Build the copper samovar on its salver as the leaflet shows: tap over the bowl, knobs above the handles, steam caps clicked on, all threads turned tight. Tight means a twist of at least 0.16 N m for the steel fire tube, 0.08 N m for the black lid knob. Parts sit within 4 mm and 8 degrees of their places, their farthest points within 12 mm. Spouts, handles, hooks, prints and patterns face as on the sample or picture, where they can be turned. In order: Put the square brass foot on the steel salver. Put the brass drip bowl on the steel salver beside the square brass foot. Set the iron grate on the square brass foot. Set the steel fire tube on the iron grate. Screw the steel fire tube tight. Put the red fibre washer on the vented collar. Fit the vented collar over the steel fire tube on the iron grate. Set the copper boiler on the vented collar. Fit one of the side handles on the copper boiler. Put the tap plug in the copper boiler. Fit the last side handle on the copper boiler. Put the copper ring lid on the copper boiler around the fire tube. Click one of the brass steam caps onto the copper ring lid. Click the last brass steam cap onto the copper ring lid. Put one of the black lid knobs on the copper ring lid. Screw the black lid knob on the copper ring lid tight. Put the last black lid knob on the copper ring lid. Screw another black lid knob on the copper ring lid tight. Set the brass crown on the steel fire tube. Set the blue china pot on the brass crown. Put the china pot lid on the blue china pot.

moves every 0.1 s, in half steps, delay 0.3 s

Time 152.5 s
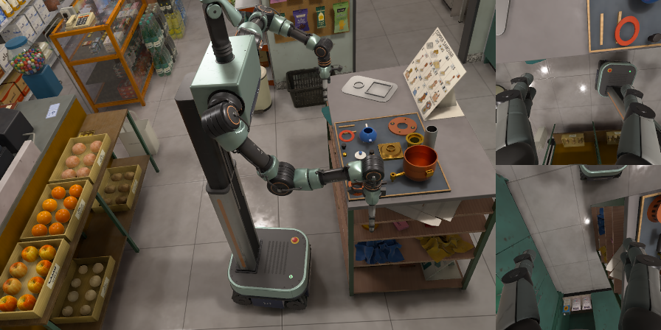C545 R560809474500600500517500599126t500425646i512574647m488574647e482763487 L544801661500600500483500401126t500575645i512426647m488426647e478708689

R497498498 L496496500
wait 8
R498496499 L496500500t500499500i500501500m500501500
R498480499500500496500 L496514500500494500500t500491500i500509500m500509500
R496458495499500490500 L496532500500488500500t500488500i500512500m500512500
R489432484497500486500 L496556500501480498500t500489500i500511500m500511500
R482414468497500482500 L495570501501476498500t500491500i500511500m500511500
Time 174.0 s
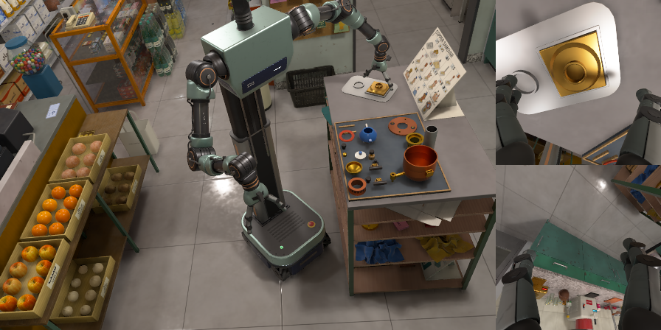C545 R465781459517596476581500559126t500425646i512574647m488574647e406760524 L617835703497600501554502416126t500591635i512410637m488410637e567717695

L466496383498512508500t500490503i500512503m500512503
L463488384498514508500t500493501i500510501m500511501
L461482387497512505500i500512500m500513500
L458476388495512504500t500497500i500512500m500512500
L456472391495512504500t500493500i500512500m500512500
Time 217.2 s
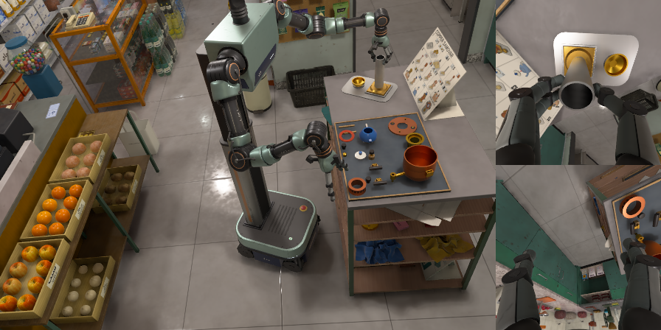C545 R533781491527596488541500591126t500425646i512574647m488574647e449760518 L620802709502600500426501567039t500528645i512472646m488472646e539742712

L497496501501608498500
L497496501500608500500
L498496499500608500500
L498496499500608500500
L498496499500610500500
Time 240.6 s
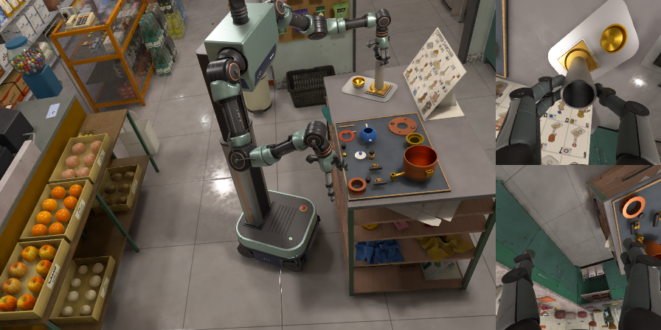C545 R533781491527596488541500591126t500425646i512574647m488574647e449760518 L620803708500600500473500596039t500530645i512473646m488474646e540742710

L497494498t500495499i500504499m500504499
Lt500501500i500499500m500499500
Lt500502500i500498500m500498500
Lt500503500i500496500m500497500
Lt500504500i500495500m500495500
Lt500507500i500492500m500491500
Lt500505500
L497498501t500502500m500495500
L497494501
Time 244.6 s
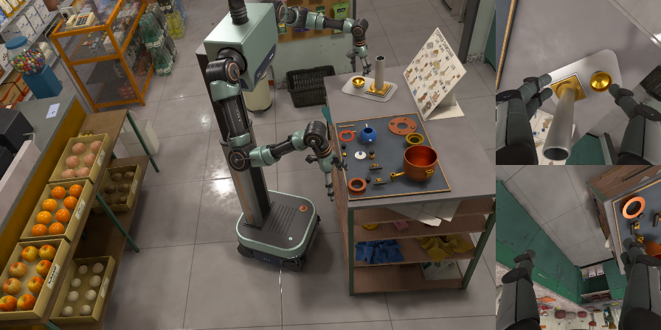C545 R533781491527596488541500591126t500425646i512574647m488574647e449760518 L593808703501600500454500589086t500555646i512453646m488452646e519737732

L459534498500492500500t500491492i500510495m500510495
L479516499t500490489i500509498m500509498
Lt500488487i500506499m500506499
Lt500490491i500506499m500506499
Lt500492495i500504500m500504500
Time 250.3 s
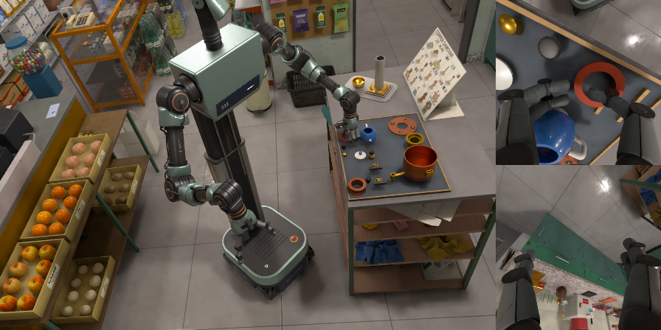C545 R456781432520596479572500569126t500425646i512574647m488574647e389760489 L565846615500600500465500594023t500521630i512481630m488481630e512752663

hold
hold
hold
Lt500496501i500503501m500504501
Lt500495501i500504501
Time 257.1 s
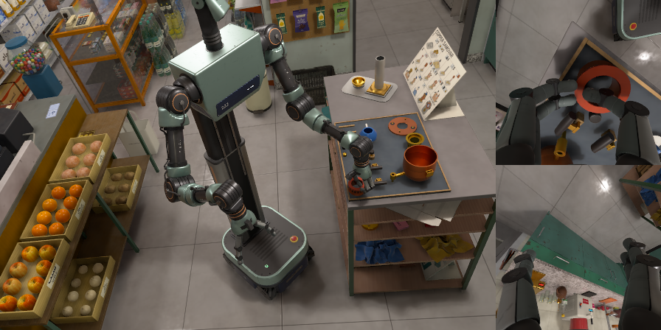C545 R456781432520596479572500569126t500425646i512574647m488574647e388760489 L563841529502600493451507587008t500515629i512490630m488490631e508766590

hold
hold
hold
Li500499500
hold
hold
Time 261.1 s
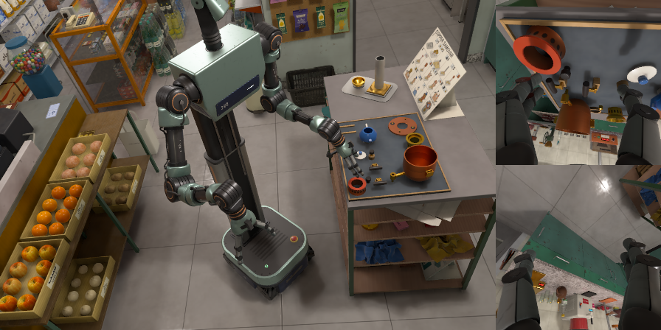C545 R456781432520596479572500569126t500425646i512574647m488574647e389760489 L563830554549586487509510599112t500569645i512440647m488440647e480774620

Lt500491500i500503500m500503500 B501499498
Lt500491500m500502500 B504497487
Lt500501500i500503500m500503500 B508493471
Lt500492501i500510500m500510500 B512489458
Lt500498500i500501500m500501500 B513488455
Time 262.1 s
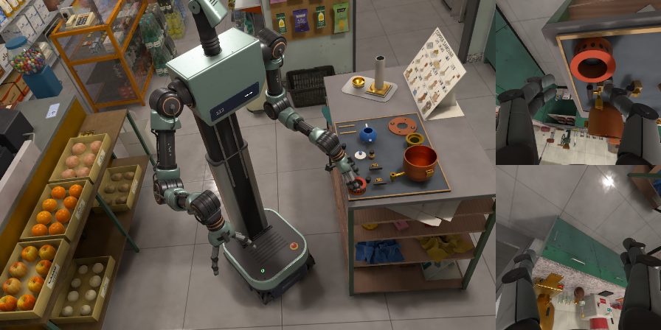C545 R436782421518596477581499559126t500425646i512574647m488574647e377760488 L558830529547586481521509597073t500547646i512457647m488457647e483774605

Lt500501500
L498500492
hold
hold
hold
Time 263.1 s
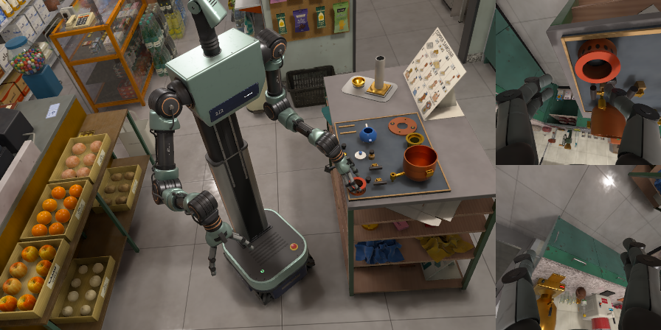C545 R435781423518596476581500559126t500425646i512574647m488574647e376760488 L557829530547586481522510597077t500548646i512453647m488453647e483774605

L502512532505516477500
L500512531504514481500
L502508520503510488500
L501506510502506492500
L501502505
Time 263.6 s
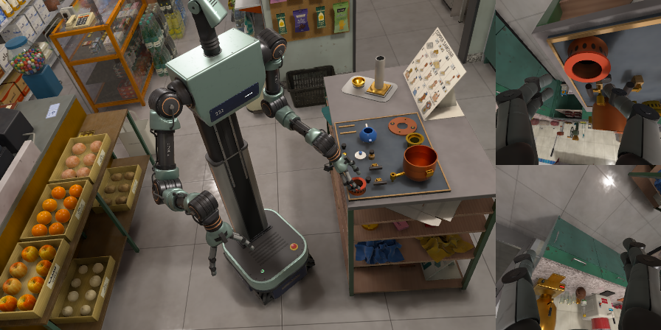C545 R436782422518596477581500559126t500425646i512574647m488574647e376760488 L558832534555581479531504595077t500548646i512453647m488453647e479773611

hold
L499498502
hold
hold
hold
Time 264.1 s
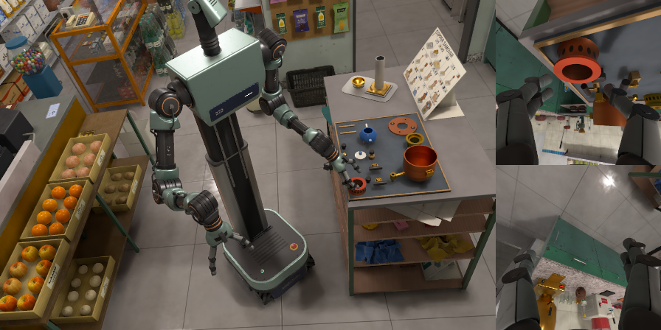C545 R436782422518596476581500559126t500425646i512574647m488574647e376760488 L558833537558578477536500593077t500548646i512453647m488453647e478772613

hold
hold
hold
L500512500498502499500
L498526499499502497500
L500538500
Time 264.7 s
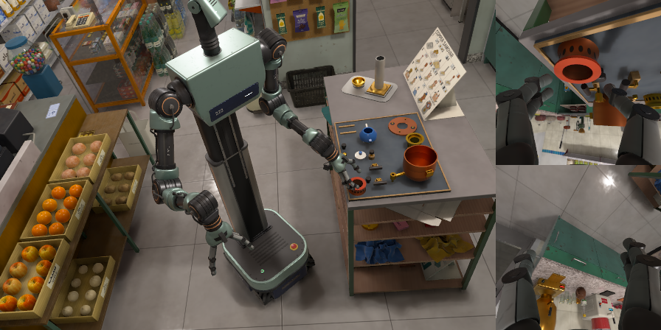C545 R436781422518596476581500559126t500425646i512574647m488574647e376760488 L558833537558578477536500593077t500548646i512453647m488453647e478772613

L500542500
L501538503
L498528503
L499514502
L499504502
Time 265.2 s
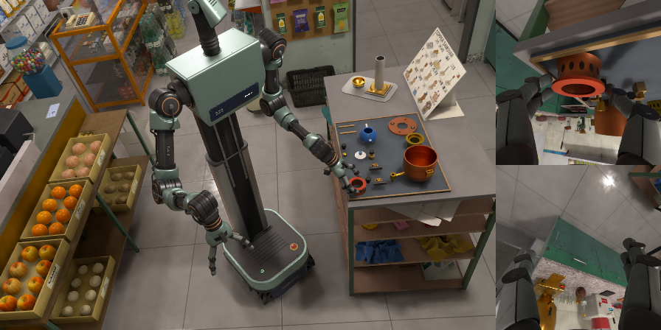C545 R435781423518596476581500559126t500425646i512574647m488574647e376760488 L558840536559577477537500593077t500548646i512453647m488453647e479773612

hold
hold
Lt500495500i500505500m500505500
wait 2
Lt500496500i500505500m500505500
Lt500496500i500505500m500505500
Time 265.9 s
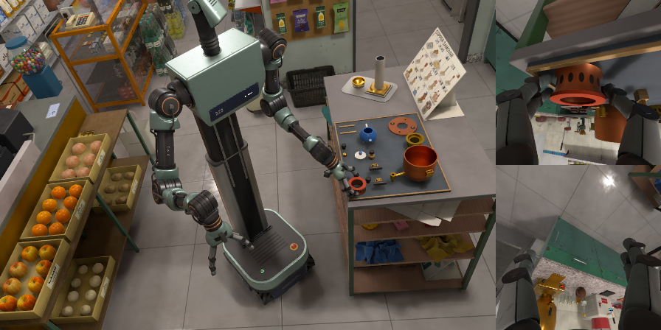C545 R435781423518596476581500559126t500425646i512574647m488574647e376760488 L558844536559577477537500593076t500547646i512454647m488454647e479773611

Lt500496500i500505500m500505500
Lt500495500i500505500m500505500
Lt500500499i500505500m500500499
Lt500501500i500505500
Lt500499500i500501500m500501500
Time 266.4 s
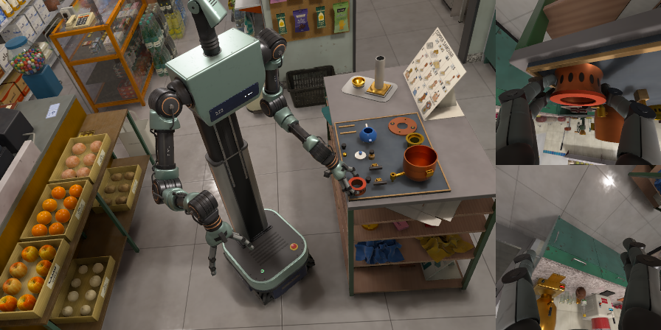C545 R435781422518596476581500559126t500425646i512574647m488574647e376760488 L558844536559577477537500593062t500540646i512460647m488461647e479773611

Lt500494500i500503500m500504500
Lt500489499i500506499m500508500
Lt500487498i500508499m500509499
Li500509499m500509499
Li500510499m500511499
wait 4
L502500501
hold
hold
hold
L502482501
L504464505502498501500
L515440514501490503500
L526426527501482503500
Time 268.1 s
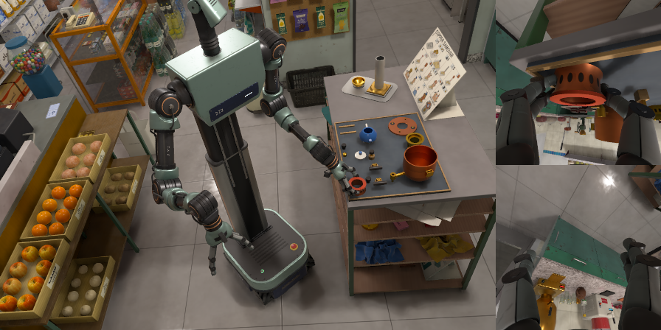C545 R435781423518596476581500559126t500425646i512574647m488574647e376760488 L558844536559577477537500593059t500538645i512462647m488462647e479773611

L541424544501476503500
L555434557501474503500
L565442563501472503500
L570446566500470500500
L569448568500470500500
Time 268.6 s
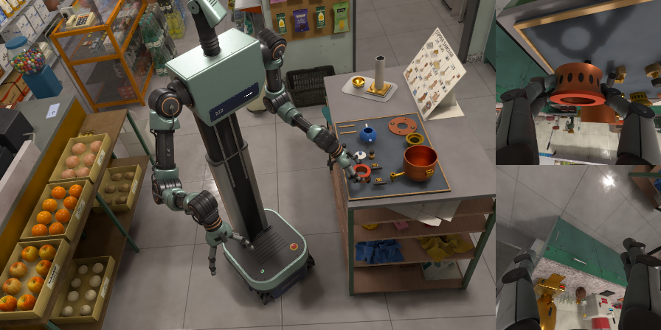C545 R435781422518596476581500559126t500425646i512574647m488574647e376760488 L565828543560579485524500597059t500538645i512462647m488462647e483772615

L569450568500470500500
L569450568502472501500
L566450568502472501500
L567450567500472500500
L569450568501472498500
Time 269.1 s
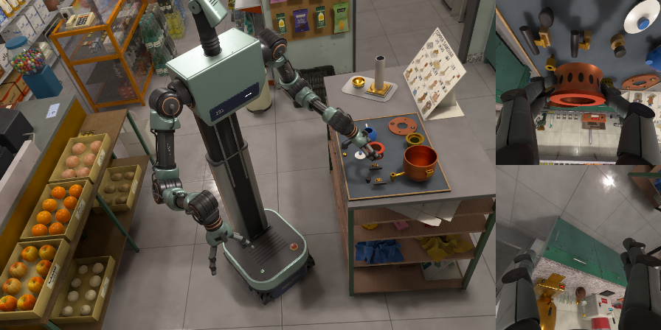C545 R436781423518596476581500559126t500425646i512574647m488574647e376760488 L583815561560580501497500600059t500538645i512462647m488462647e505767628

L567450567501472498500
L566448568500470500500
L566448568500470500500
L566450565501472498500
L564450564501474498500
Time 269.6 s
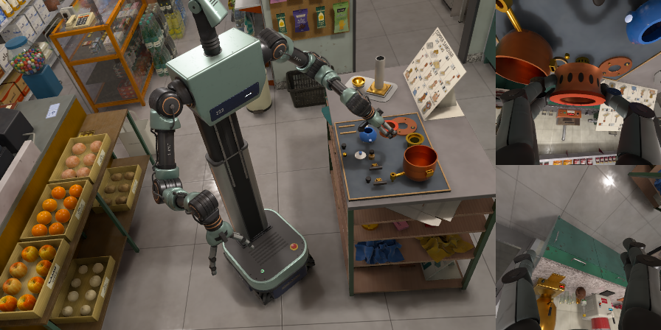C545 R436781423517596476581500559126t500425646i512574647m488574647e376760488 L601802579558580517472500596059t500538645i512462647m488462647e529751639

L559452561501476498500
L547460550501480498500
L534470537501484498500
L515482518
hold
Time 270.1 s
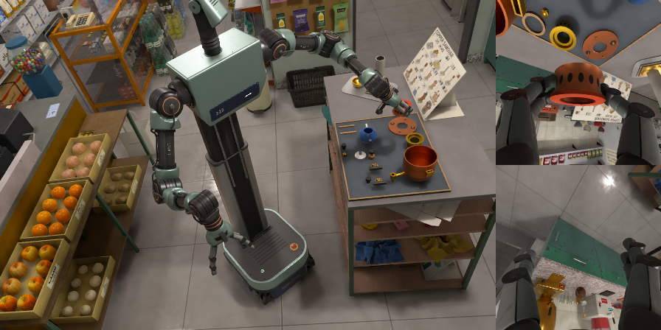C545 R436781423517596476581500559126t500425646i512574647m488574647e376760488 L618791596553579531450500586059t500538645i512462647m488462647e545728644

hold
hold
hold
hold
L495496501
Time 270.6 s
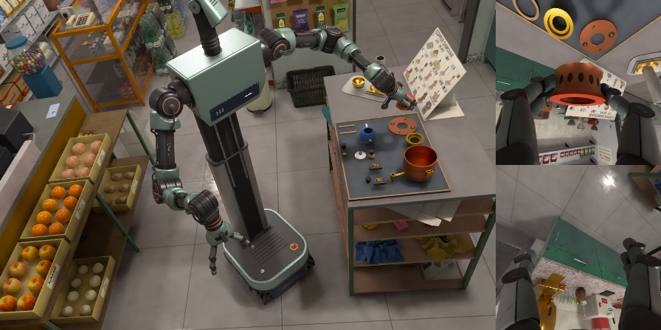C545 R436781423517596476581500559126t500425646i512574647m488574647e376760488 L621788599551579534446500584059t500538645i512462647m488462647e548723644

hold
L495494501
hold
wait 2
B502502507
B507505519
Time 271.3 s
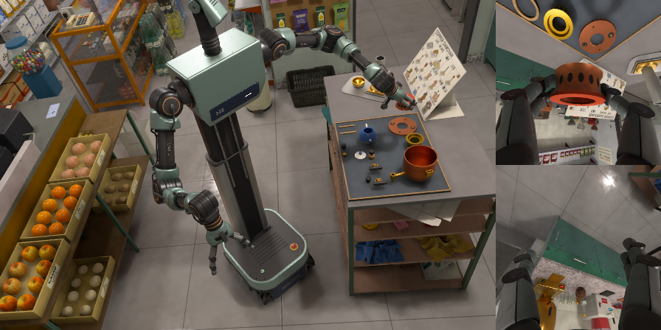C545 R436781423517596476581500559126t500425646i512574647m488574647e376760488 L621788599551579534446500584059t500538645i512462647m488462647e548723645

B512509534
B516513547
B520516559
B523519568
B524520573
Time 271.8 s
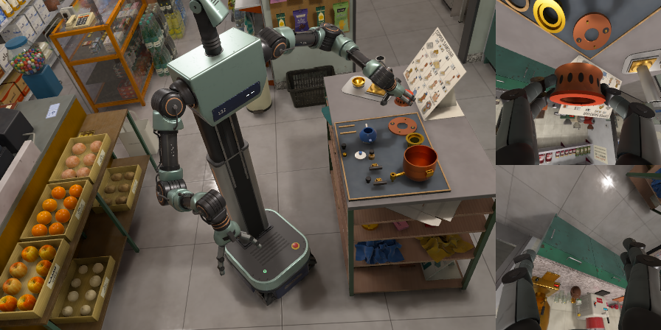C545 R446781422519596477578500563126t500425646i512574647m488574647e384760485 L621787608550579536441500581059t500538645i512462647m488462647e547723649

B524521575
B524520574
B522519568
B519517560
B517514551
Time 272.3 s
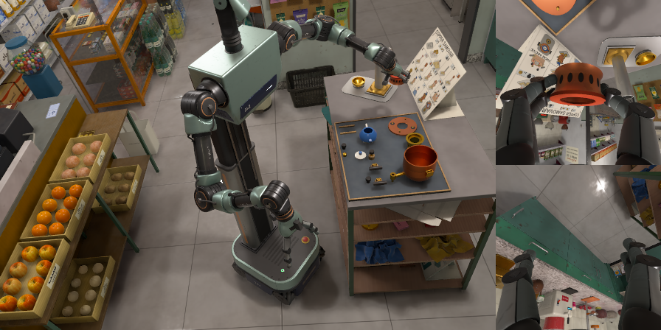C545 R500782428524596483560500580126t500425646i512574647m488574647e423760474 L625788652539579547423499564059t500538645i512462647m488462647e542723674

B513510540
B508506524
hold
hold
hold
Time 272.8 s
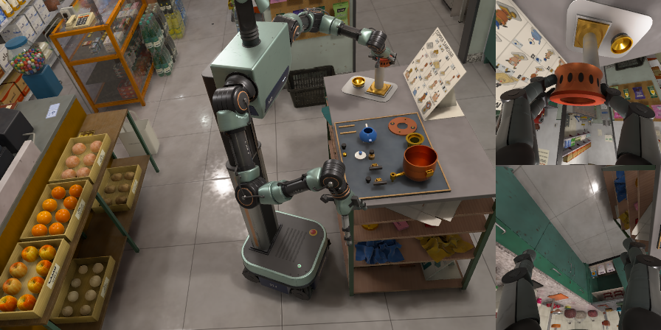C545 R542781445526596488542500591126t500425646i512574647m488574647e458760472 L618788689528579554412500547059t500538645i512462647m488462647e532722693

hold
hold
hold
hold
hold
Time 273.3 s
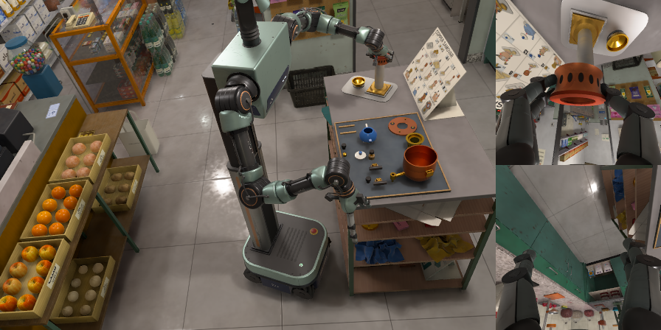C545 R544781445527596488540500591126t500425646i512574647m488574647e460760473 L616787691528579555411500546059t500538645i512462647m488462647e531722694

hold
L495494501
L497494517501494498500
L502496536501488498500
L508500556501484498500
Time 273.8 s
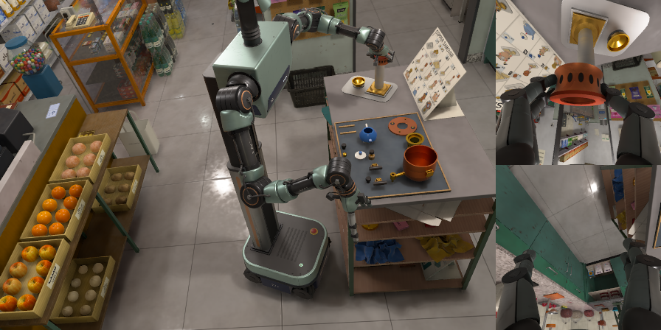C545 R545781446527596488540500591126t500425646i512574647m488574647e461760473 L617788691528579555411500545059t500538645i512462647m488462647e531723694

L512506568501480498500
L509514555501482498500
L504516535503486499500
L498510515503492499500
L497502505
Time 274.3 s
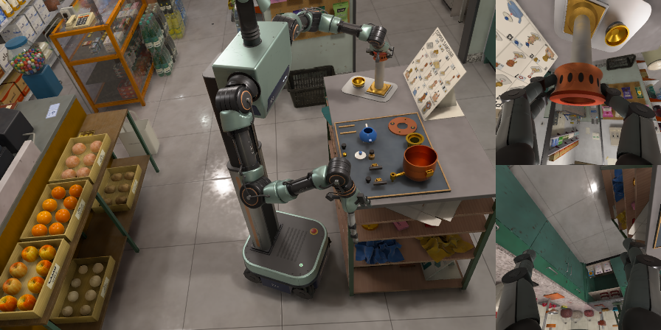C545 R545781446527596488540500591126t500425646i512574647m488574647e461760473 L619789702522578558406500535059t500538645i512462647m488462647e532723693

hold
hold
hold
hold
hold
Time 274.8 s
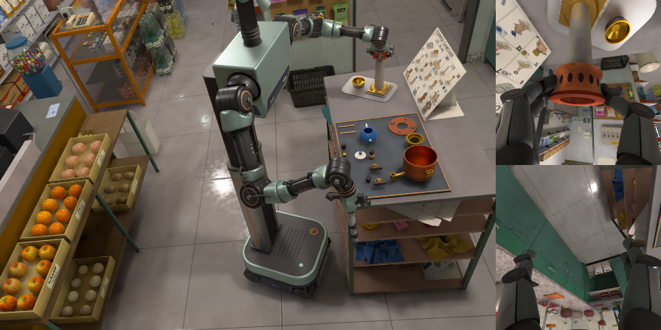C545 R545781446527596488540500591126t500425646i512574647m488574647e461760473 L620792707518578560404500529059t500538645i512462647m488462647e533729690

L497496498
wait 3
L498514499
L497536501501500498500
L498558499
L498572499
L497576498
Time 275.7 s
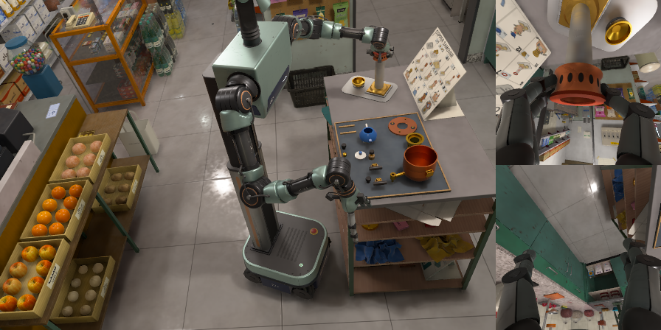C545 R545781446527596488540500591126t500425646i512574647m488574647e461760473 L620793707518578560404500529059t500538645i512462647m488462647e533731689

L496578500
L497576498
L497578498
L497576498
L497574501
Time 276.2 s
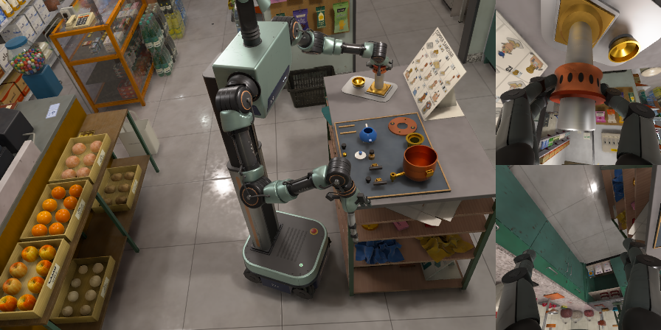C545 R545781446527596488540500591126t500425646i512574647m488574647e461760473 L620814708518577561404500529059t500538645i512462647m488462647e532745679

L497566498
L497552498
L497534498
L496520500
L496508500
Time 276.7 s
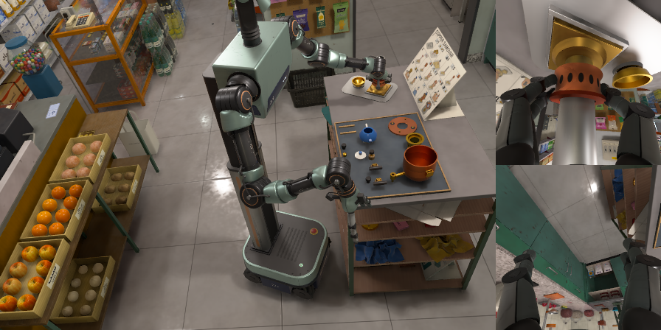C545 R545781446527596488540500591126t500425646i512574647m488574647e461760473 L620834707518577561404500529059t500538645i512462647m488462647e537753665

hold
L498496499
L498496499
hold
hold
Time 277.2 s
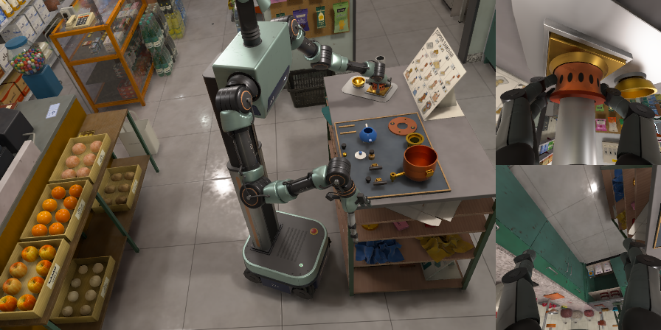C545 R545781446527596488540500591126t500425646i512574647m488574647e460760473 L620839707519577561404501529059t500538645i512462647m488462647e540754661

hold
hold
L497496501
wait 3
L497494501t500495500i500504500m500506499
Lt500501500i500501500m500501500
Lt500501500i500498500m500498500
Lt500502500i500497500m500497500
Lt500503500i500496500m500496500
L498496499t500508500i500492500m500492500
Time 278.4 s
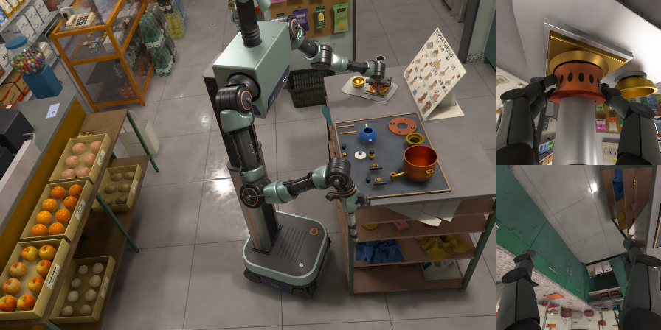C545 R545781446527596488540500591126t500425646i512574647m488574647e460760473 L620838707519577561404501529061t500539646i512462647m488462647e540754661

Lt500512500i500489500m500489500
hold
Lm500495500
Lt500502500
L497496498t500503500i500497500m500497500
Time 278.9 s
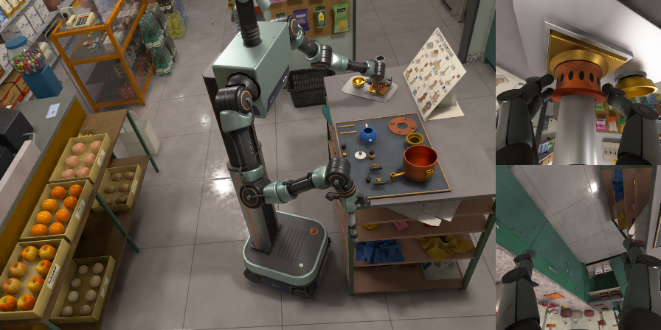C545 R545781445527596488540500591126t500425646i512574647m488574647e460760473 L620838707519577561404501529076t500547646i512454647m488453647e540754661

L495486490t500512500i500489500m500489500
L491474480t500519500i500482500m500482500
L486456468t500523498i500475497m500475497
L482442456t500521494i500477493m500477493
L481436451
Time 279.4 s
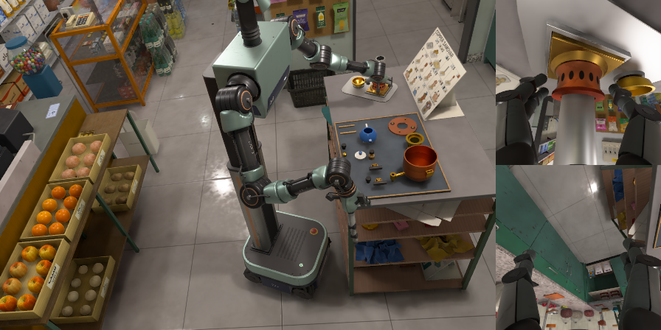C545 R545781446527596488540500591126t500425646i512574647m488574647e461760473 L620837706519577561404501529099t500559646i512443647m488443647e539755662

L481436451t500506497i500492496
L484450460t500503498
L490462470t500502499
L499478474494492499500t500502499
L507484469486484496500
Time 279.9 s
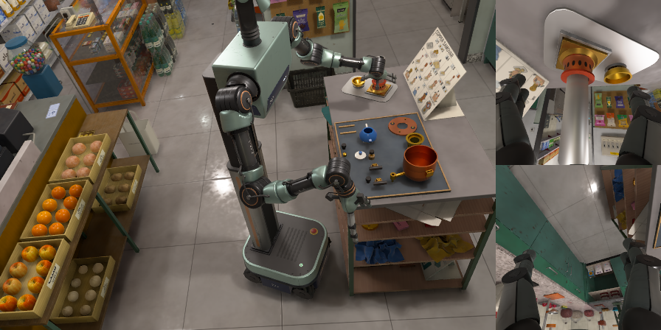C545 R545781446527596488540500591126t500425646i512574647m488574647e461760473 L616822694519577561404501529126t500583641i512417641m488417641e530754670

L516484454476470493500
L521480438469460493500
L526476427466452494500
L526472422466448494500
L525474424469450497500
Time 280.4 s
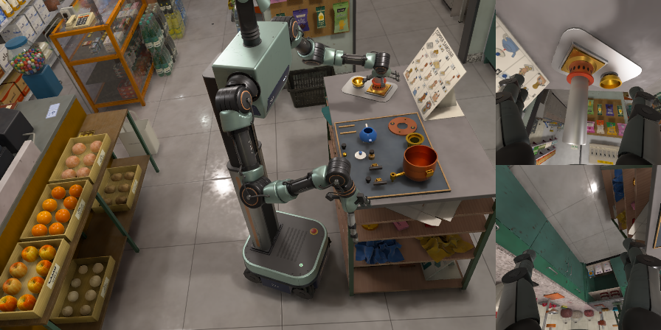C545 R545781446527596488540500591126t500425646i512574647m488574647e461760473 L618817685513584553401507513126t500585640i512416641m488416640e532753669

L521476431472452500500
L516482447481462500500
L511486462487472502500
L504492481493486500500
hold
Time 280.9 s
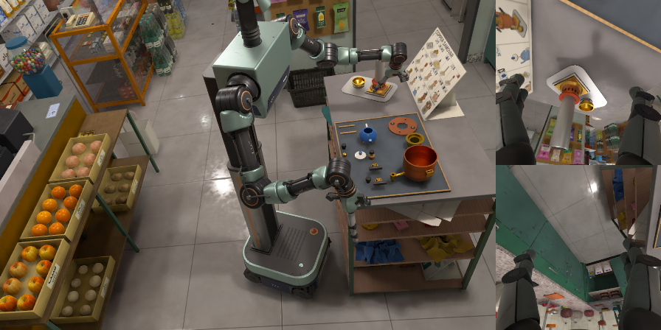C545 R545781445527596488540500591126t500425646i512574647m488574647e460760473 L624812665497595531406508467126t500585640i512416641m488416640e546752659

hold
hold
hold
hold
hold
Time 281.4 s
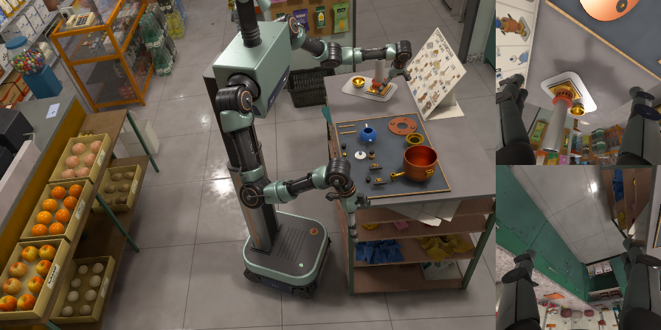C545 R545781445527596488540500591126t500425646i512574647m488574647e460760473 L626811661494596526409506458126t500585640i512416641m488416640e550750655

L497498501
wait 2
B500497496
B502489484
B504477468
B505465453
B505455439
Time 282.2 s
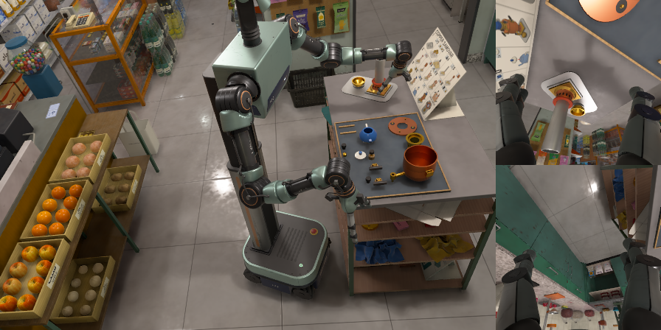C545 R544781445527596488541500591126t500425646i512574647m488574647e460760472 L626811660495596526409506459126t500585640i512416641m488416640e550750655

L492490486 B506450433
B506448429
B505450432
B504457440
B504464449
